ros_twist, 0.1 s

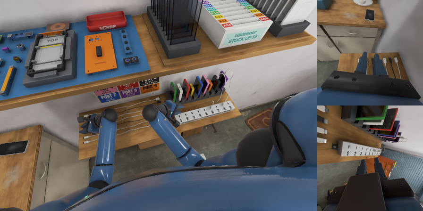R 427 -234 178, 24 -76 -61, 43 -48 77, 26. L 483 302 113, 15 80 -58, 98 -20 -2, 21. Base. Camera 95 -19 839, 50 -14 -86, -27 -96 0

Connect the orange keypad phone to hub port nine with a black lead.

right_twist: {linear: {x: 0.050, y: 0.160, z: -0.068}, angular: {x: -0.44, y: 1.10, z: 1.06}}
right_gripper: {position: 0.026}
left_twist: {linear: {x: 0.022, y: 0.046, z: -0.034}, angular: {x: 0.11, y: -0.03, z: 0.26}}
left_gripper: {position: 0.021}
cmd_vel: {linear: {x: 0.000, y: 0.000}, angular: {z: 0.00}}
